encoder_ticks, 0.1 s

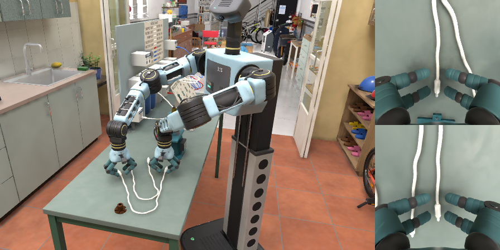R joints 75 6 -111 51 92 -63 44, 537 -54 16, -1 1 -100, 100 5 -1, 22, tips 19 -19 109, 19 19 109, -19 19 109, -19 -19 109. L joints 79 8 -120 95 75 -61 -117, 352 -9 13, 0 1 -100, 86 -51 -1, 23, tips 19 19 109, 19 -19 109, -19 -19 109, -19 19 109. Torso joints 789. Base. Camera 718 1022 722, -38 -83 -40, -91 41 3
2896,2117,790,2629,3100,1330,2549,22,19,-19,109,19,19,109,-19,19,109,-19,-19,109,2950,2137,682,3124,2898,1355,719,23,19,19,109,19,-19,109,-19,-19,109,-19,19,109,789,0,0,2048

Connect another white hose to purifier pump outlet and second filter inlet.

2853,2083,788,2559,3090,1356,2509,22,19,-19,109,19,19,109,-19,19,109,-19,-20,109,2923,2119,658,3080,2886,1388,700,23,19,20,109,19,-20,109,-19,-20,109,-19,19,109,789,0,0,2048
